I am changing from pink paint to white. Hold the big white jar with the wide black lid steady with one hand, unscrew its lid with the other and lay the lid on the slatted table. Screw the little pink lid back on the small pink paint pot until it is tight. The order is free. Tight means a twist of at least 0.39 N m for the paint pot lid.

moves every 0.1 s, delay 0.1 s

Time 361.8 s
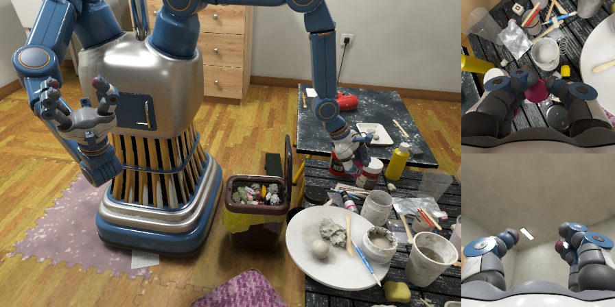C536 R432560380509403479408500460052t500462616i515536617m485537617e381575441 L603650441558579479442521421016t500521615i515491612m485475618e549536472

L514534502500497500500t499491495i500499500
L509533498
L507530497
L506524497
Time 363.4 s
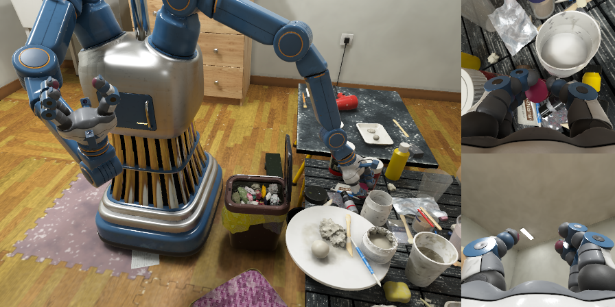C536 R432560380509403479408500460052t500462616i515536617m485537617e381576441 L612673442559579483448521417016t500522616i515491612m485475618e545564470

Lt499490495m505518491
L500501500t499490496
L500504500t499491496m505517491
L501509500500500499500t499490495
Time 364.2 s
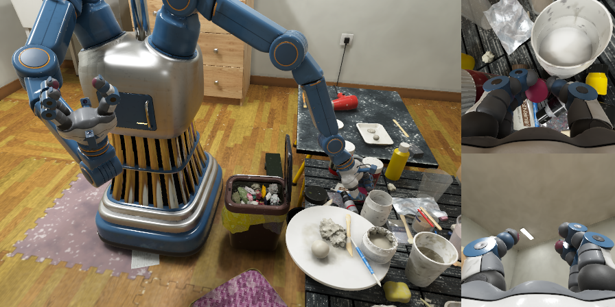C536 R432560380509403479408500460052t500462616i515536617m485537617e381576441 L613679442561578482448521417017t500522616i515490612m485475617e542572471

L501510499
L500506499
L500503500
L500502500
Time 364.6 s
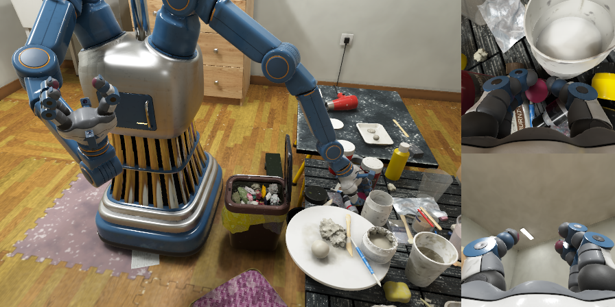C536 R432560380509403479408500460052t500462616i515536617m485537617e381575441 L614684442562577482449522417017t500522616i515490612m485475617e538580471

hold
hold
hold
hold
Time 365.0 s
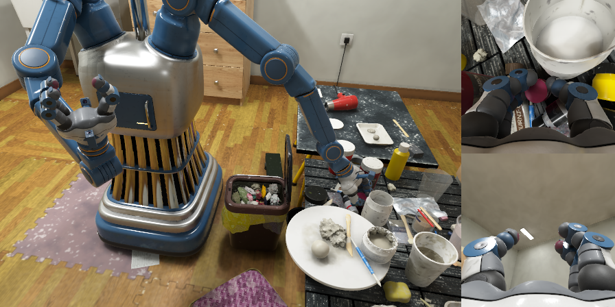C536 R432560380509403479408500460052t500462616i515536617m485537617e381576441 L614684442562576482449522417017t500522616i515490612m485475617e537581471

hold
hold
hold
Lt500494498m502510496
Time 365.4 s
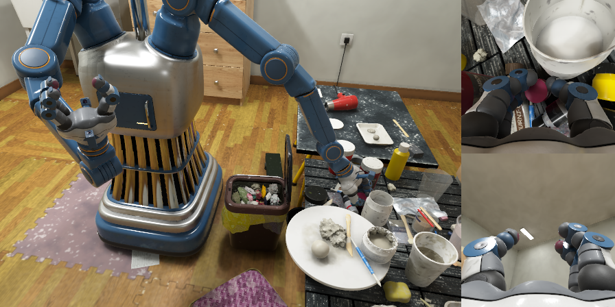C536 R432560380509403479408500460052t500462616i515536617m485537617e381576441 L614684442562576482449522417017t500522616i515490612m485475617e537581471

Lt500499500m500501500
Lt500501500i500499500m500499500
Lt500502500i500498500
Lt500502500i500497501m501499500
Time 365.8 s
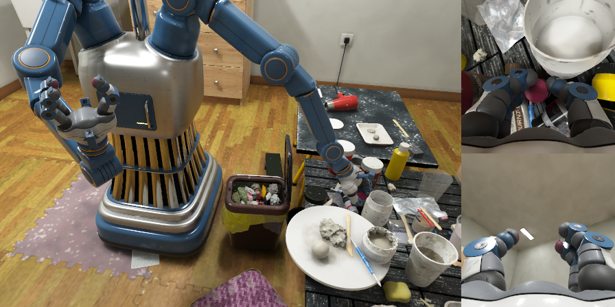C536 R432560380509403479408500460052t500462616i515536617m485537617e381576441 L614684442562576482449522417018t500523616i515490612m484474618e537581470

Lt500502500m500499500
L499501501t500502500m500498500
hold
L499499502i500498500
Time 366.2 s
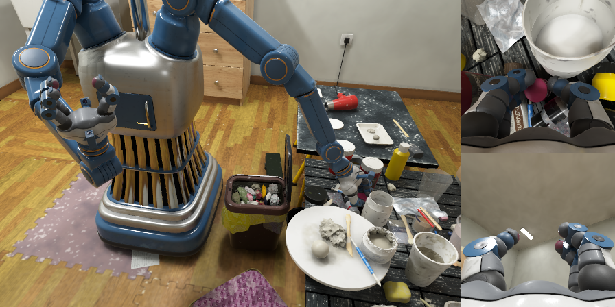C536 R432560380509403479408500460052t500462616i515536617m485537617e381576441 L613684442562576482449522417022t500525616i515488613m485473617e537581470

L497497502t500501499
L494492502i500499500
L489485503m499500500
L485479504t500505500i500490502m500496500
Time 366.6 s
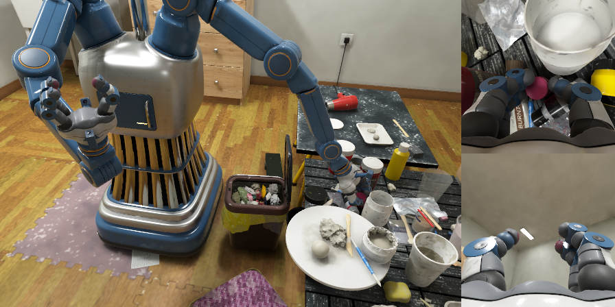C536 R432560380509403479408500460052t500462616i515536617m485537617e381576441 L612683442562577482449522417024t500526615i516486613m485472617e540577471

L482473505t500505501i500488504m500498500
L480467505i500487504m500499500
L478460507
L477456507i500494502
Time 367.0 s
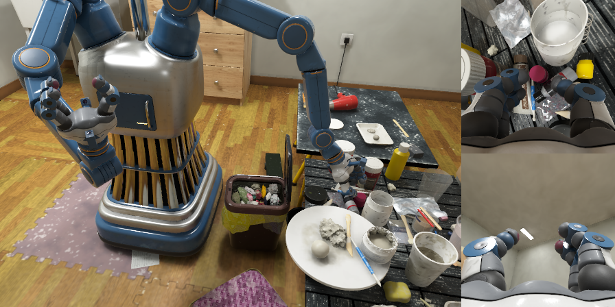C536 R432560380509403479408500460052t500462616i515536617m485537617e381576441 L604671444562576482449522417034t500530616i516477616m485470617e547558473

L477454507
L477455507
L477455508
L478457507
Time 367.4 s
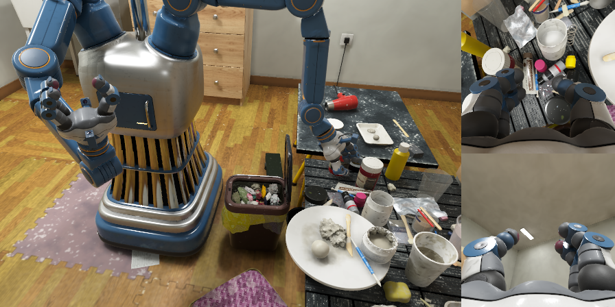C536 R432560380509403479408500460052t500462616i515536617m485537617e381576441 L594651447562576482449522417037t500531616i516472617m485470617e550535474

L481462506
L485471505i500499500
L491481504
L495490502
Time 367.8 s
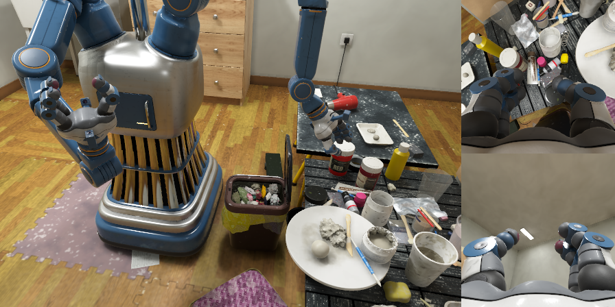C536 R432560380509403479408500460052t500462616i515536617m485537617e381576441 L585635450562576482449522417037t500531616i516471618m485470617e547517476

hold
L500499500
hold
hold
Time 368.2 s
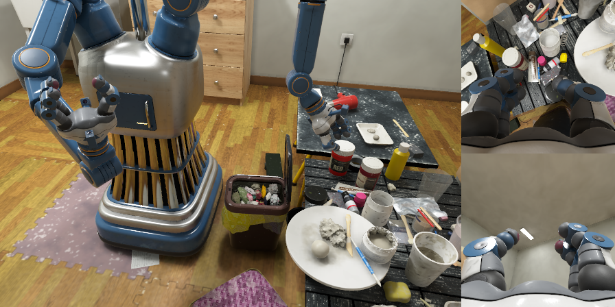C536 R432560380509403479408500460052t500462616i515536617m485537617e381576441 L584632451562577482449522417038t500531616i516471618m485470617e546515476

hold
hold
hold
hold
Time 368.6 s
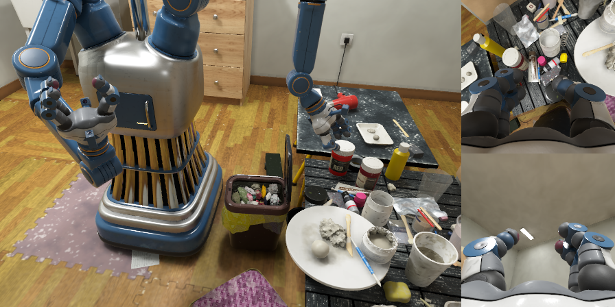C536 R432560380509403479408500460052t500462616i515536617m485537617e381576441 L584632451562577482449522417038t500531616i516471618m485470617e546515476

hold
hold
hold
hold
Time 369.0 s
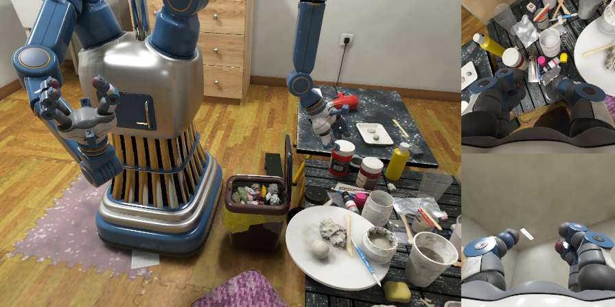C536 R432560380509403479408500460052t500462616i515536617m485537617e381576441 L584632451562577482449522417038t500531616i516471618m485470617e546515476

hold
hold
hold
hold
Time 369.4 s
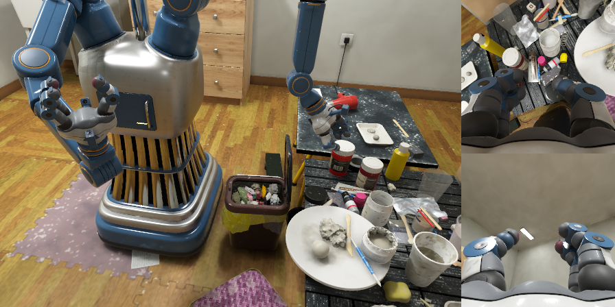C536 R432560380509403479408500460052t500462616i515536617m485537617e381576441 L584632451562577482449522417038t500531616i516471618m485470617e546515476

hold
hold
hold
hold
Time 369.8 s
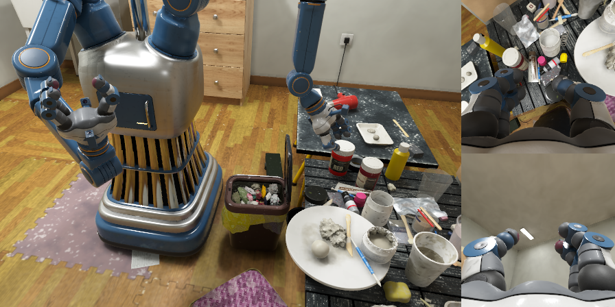C536 R432560380509403479408500460052t500462616i515536617m485537617e381576441 L584632451562577482449522417038t500531616i516471618m485470617e546515476

hold
hold
hold
hold
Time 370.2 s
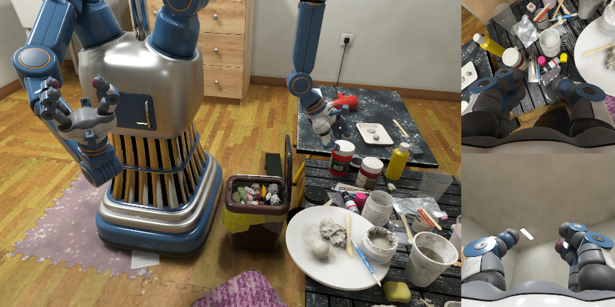C536 R432560380509403479408500460052t500462616i515536617m485537617e381576441 L584632451562577482449522417038t500531616i516471618m485470617e546515476

hold
hold
hold
hold
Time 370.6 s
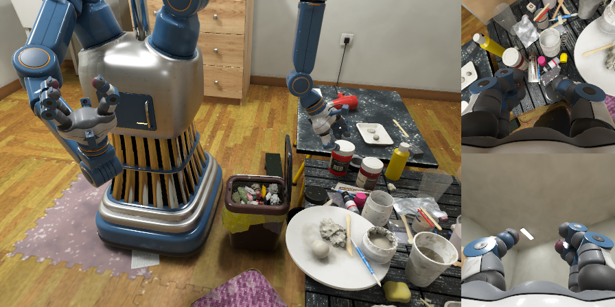C536 R432560380509403479408500460052t500462616i515536617m485537617e381576441 L584632451562577482449522417038t500531616i516471618m485470617e546515476

done
